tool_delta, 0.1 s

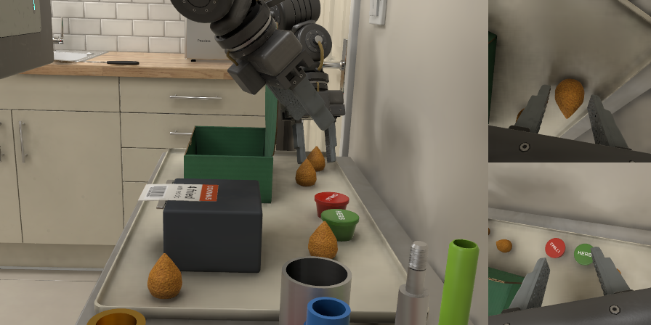R 86 129 694, 60 74 28, 42 1 -91, 53. L 141 267 1001, 10 93 -36, 96 0 27, 48. Base. Camera 1147, 1 27 96, 100 -3 0

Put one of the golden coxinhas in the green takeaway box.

R500500500 L502500505500500500497 B500500500
